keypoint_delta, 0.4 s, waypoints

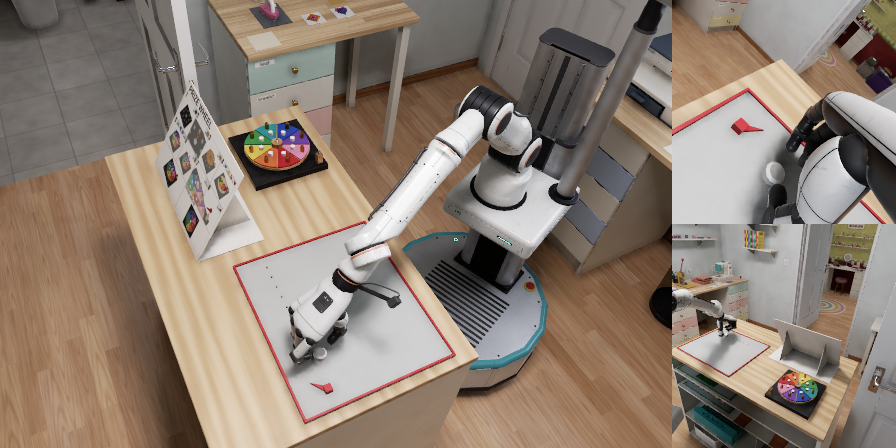R 20 1234 678, -3 100 -2, -77 -3 -64, 30, tips 23 31 156, 23 102 158, 9 62 105, -14 57 93, -30 55 85. Base. Camera 1267, 4 75 66, 100 -5 0

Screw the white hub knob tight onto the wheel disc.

R499499502503501502496501497t500500501i500500500m500500499r500500500l501500499 B500501500
